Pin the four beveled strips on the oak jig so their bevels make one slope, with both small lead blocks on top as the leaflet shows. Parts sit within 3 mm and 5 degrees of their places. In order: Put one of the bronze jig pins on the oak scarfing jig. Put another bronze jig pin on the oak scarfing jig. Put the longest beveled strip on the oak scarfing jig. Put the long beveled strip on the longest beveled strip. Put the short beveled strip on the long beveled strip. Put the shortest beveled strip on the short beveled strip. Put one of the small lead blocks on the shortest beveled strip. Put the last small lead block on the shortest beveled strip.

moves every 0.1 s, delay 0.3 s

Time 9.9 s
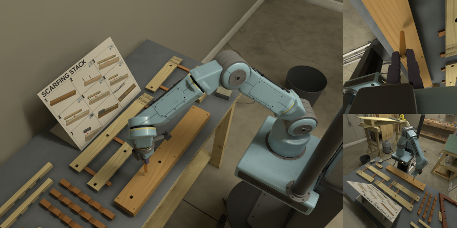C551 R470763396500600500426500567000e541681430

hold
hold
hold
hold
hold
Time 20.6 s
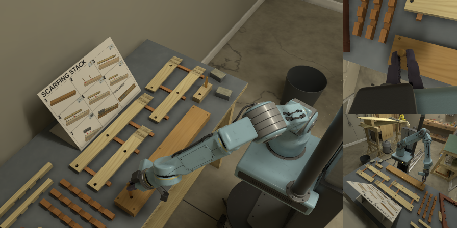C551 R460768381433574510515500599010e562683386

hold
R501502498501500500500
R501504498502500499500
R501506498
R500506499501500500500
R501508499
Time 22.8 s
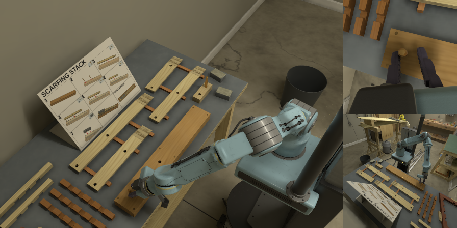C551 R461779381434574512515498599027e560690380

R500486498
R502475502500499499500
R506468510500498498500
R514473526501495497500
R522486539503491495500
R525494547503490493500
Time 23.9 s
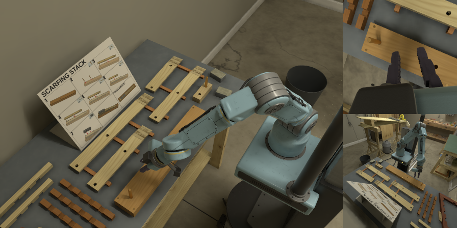C551 R475765406442582504495492600027e564666410

R523501544503491494500e505488548
R522501542502491494500e507490544
R522501540502491494500
R522501540503492494500
R522501542503492494500e511495536
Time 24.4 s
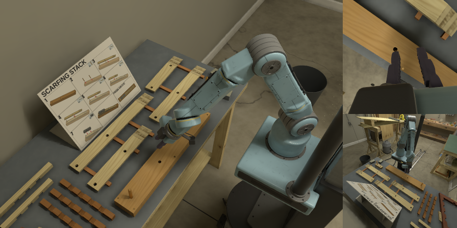C551 R489765430452588498477489597027e567658436

R523501543503491493500e513496534
R524501545503490493500e514497533
R526501548503490493500e516498532
R526501548503489493500e516498531
R527501549503489493500
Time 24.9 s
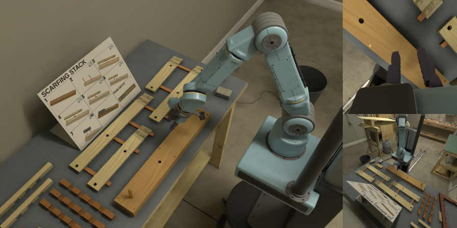C551 R502766453464593496460488591027e574655456

R527501550503490493500
R526501549503490493500
R526501549503490493500
R526501549503490493500
R525500548503490493500
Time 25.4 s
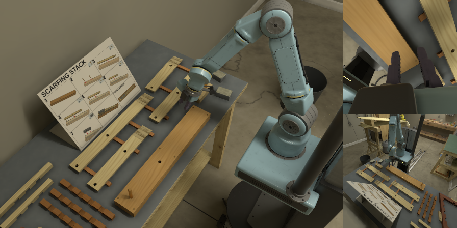C551 R516766477475597495443490582027e583655472

R526501549503489493500
R526501549503489493500
R526502548503490493500
R525502547503491493500
R521503541503492494500
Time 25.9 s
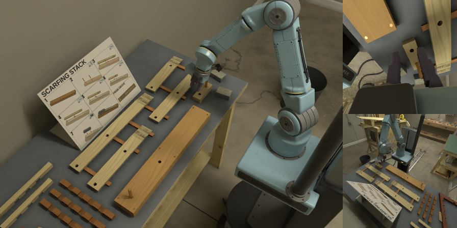C551 R531766504489599496427495568027e590657483

R516505531503494496500
R509507518502496497500
R504508507
R500507501
R500504500
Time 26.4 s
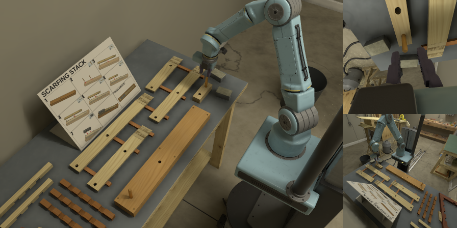C551 R542768525499600500418499557027e592661491

R500502499
hold
hold
hold
R499505500
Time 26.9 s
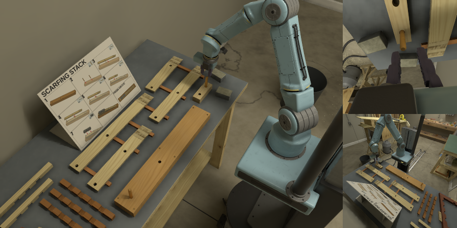C551 R543771525500600500417500556027e591662492

R499510500499500501500
R500516500
R500519500500500500500
R499518500
R500512500
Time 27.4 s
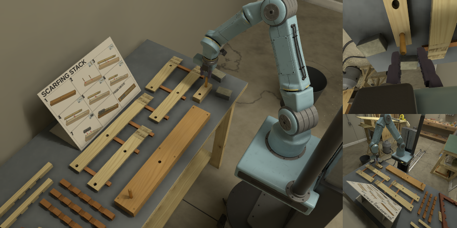C551 R543776525499600499417500556027e590663494

R501505500
R500502500
hold
R500500500500500500472
hold
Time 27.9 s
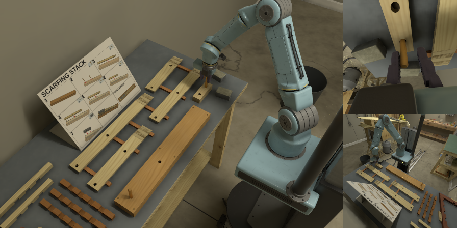C551 R542780525500600500417500556027e587666497

hold
hold
hold
hold
hold
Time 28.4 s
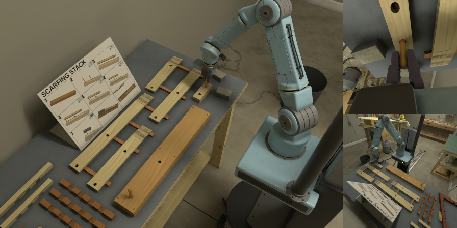C551 R542780525500600500417500556011e587666497

hold
R500494500
R500486500
R500476499
R498470495
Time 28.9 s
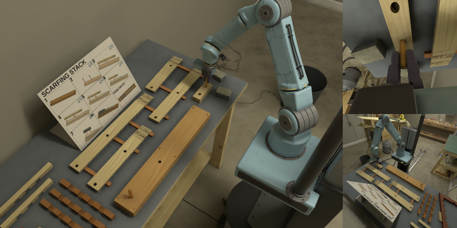C551 R542780525500600500417500556010e588666496

R491469482
R484473468
R479483458
R477492455
R477497453
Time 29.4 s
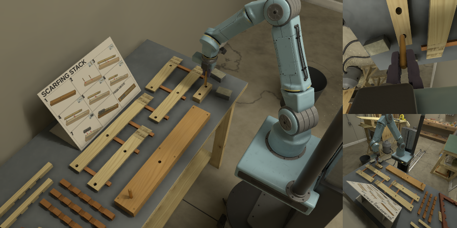C551 R537764515500600500417500556010e591658486

R477499452
R477499453
R477500454
R476500452
R476500453
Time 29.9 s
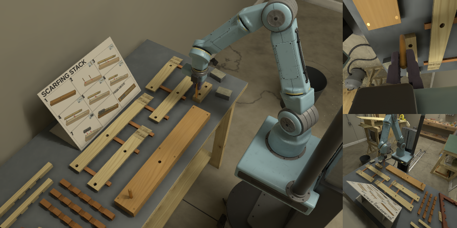C551 R525763492500600500417500556010e584656476

R476500452
R477500453
R477500453
R476499452
R477499453
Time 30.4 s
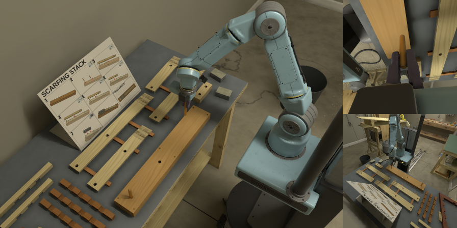C551 R511763464500600500417500556010e574658467

R476500453
R476500453
R477500453
R477502453
R478505455
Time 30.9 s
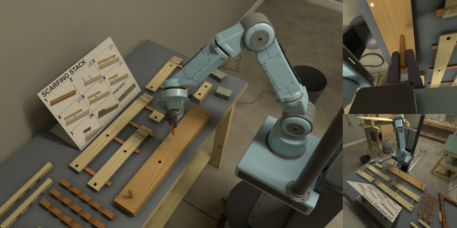C551 R498763441500600500417500557010e562662457

R482510465
R488513476501500501500
R494512488
R498509496
R500506500
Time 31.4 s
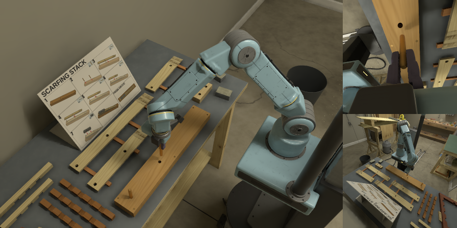C551 R488767420500600501417500556010e551670446

R500504501
R500502500
hold
hold
hold
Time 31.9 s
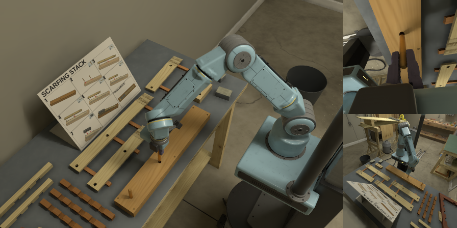C551 R487770419500600501417499557010e549672446

R500502500499500499500
R500504500
R500505500499500500500
R500506500
R500508500
R500510500
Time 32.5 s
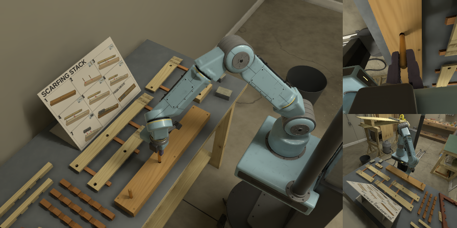C551 R487772419500600499417501556010e548672446

R500512500
R500514500
R500512500
R500507500
hold
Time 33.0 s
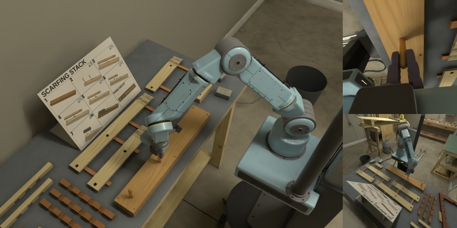C551 R487778419500600499417501556010e545675446

hold
R500500500
hold
R500501500500500500517
hold
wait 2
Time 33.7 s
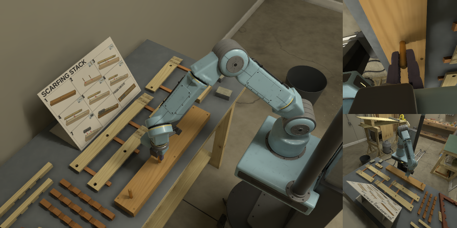C551 R487780419500600499418501557014e544676446

hold
hold
R502494500
R502488499
R500477501
R495469505500500500539
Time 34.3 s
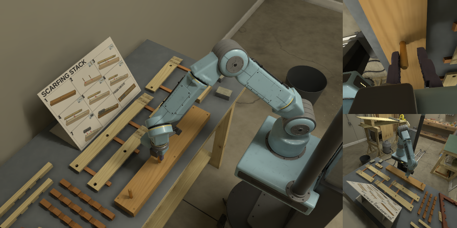C551 R487780419500600499417501557028e545675446

R483473518
R470484529
R463494535
R463497536
R463499537500501500500
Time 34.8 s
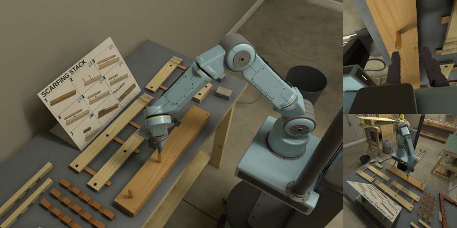C551 R481767426500600499417500556052e547673450

R463501536
R463503536
R464506535
R464513535
R467520533501501500500
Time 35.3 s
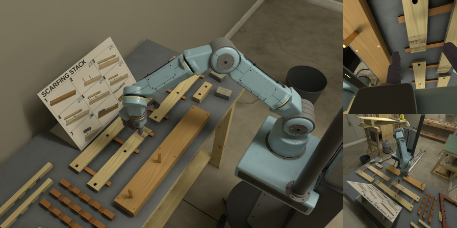C551 R461767446501600499418501557067e537686457

R472529527
R479535520
R487534512
R494528505500500501500
R498519501
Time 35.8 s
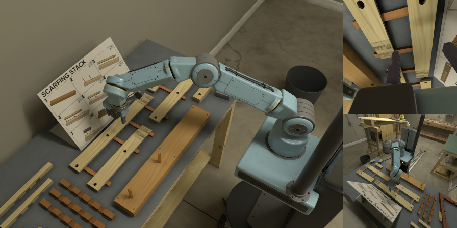C551 R446777462501600500418501558067e525710460

R500512500
R500507500
R500504500
hold
hold
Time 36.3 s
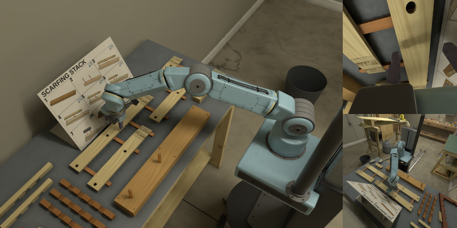C551 R444789464500600500418500558067e523716461

hold
R501502500
R501505500
R501508501
R501510501
R501509500
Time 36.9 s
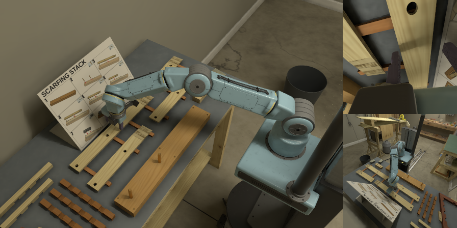C551 R444790464500600500418500558067e523716462

R501506500
R500503500
hold
hold
R500500500500500500474
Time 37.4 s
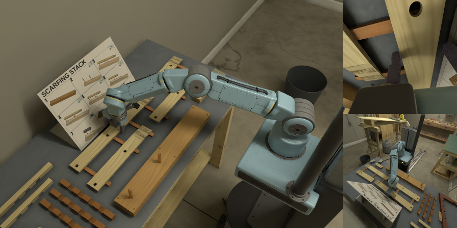C551 R445794464500600500418500558067e523718462

hold
hold
hold
hold
hold
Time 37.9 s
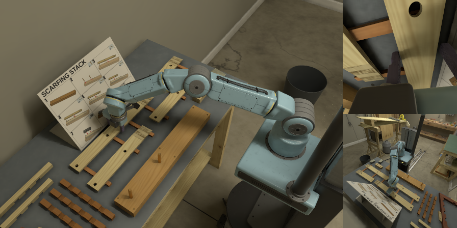C551 R445794464500600500418500558055e523718462

hold
hold
R500494500
R501487500
R502476499
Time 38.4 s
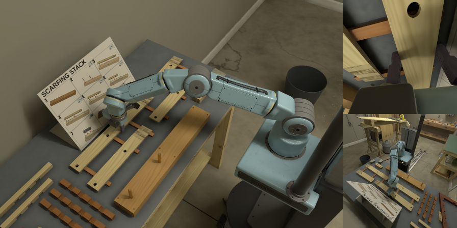C551 R445794464500600500418500558054e523718462

R504467498
R510459494
R517455489
R527460484
R534468479e528452501
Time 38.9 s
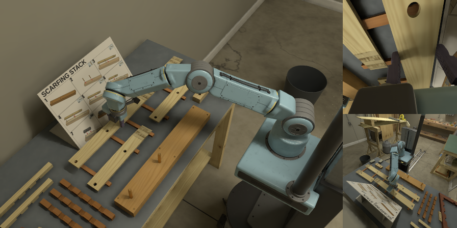C551 R447780463500600500418500558054e526708461

R540477475
R543485474500499499500
R546492473
R545497473
R545500472
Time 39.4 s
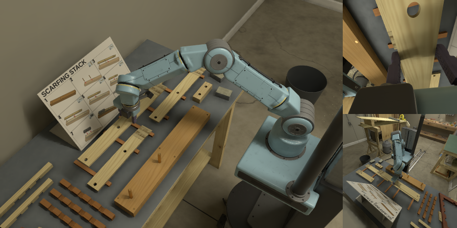C551 R465765451500600500418500557054e541683460

R545501472
R544502473500499500500
R542504475
R534507479
R524510485
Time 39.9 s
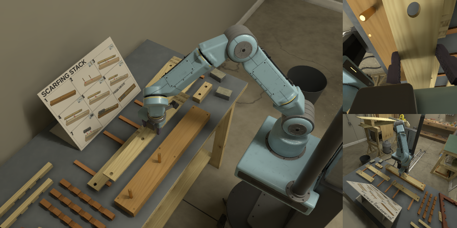C551 R492765434500600500418500557054e555667455

R512511493
R504509498
R500506500
R499504500
hold
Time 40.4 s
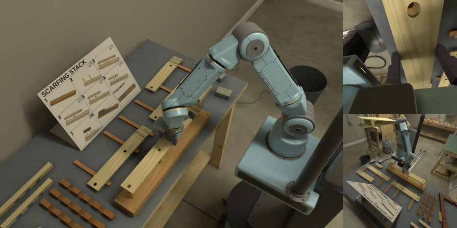C551 R500769428501600500418500557054e558664451

hold
hold
R500502499499500501500
R500504499
R501505499
R500506499
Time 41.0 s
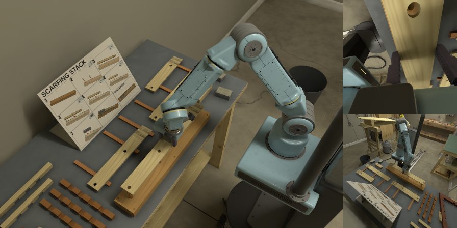C551 R500771428500600500417500556054e557665451

R500507500
R500509500
R500513500
R500516500
R500517500
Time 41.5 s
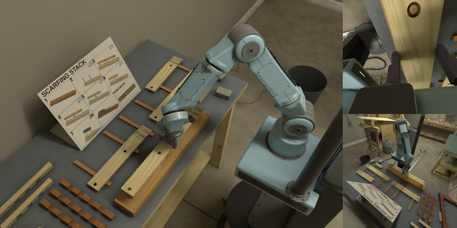C551 R500775428500600499417500557054e555667451

R500517500
R500517500
R500515500
R500510500
R500506500
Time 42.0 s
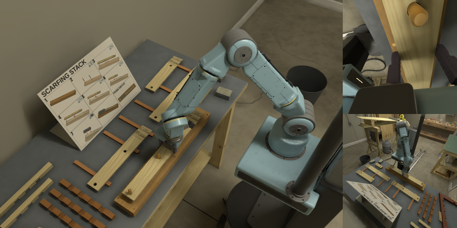C551 R500784428500600499417500557054e550671450

R500503500
R500501500
hold
hold
R500501500500500500513
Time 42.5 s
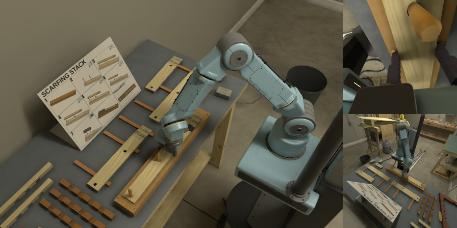C551 R500787428500600500417500556054e548673450

hold
hold
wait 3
R501494499
R502486499
R502474499
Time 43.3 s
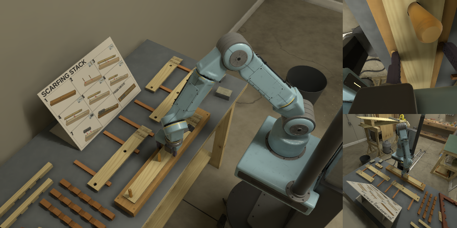C551 R500788428500600500417500556067e548673450

R501464502
R502461514
R504466528
R505479541
R506490549
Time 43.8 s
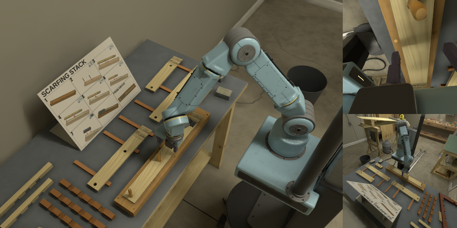C551 R501774429500600500417500556067e558665452

R506497553
R506499554
R506500553
R506500553
R506500554
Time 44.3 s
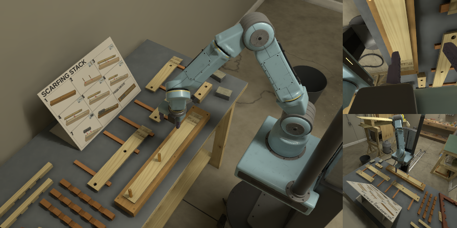C551 R504766453500600499417500556067e567661464

R506502553
R507504553
R507507554
R506512552
R505517549
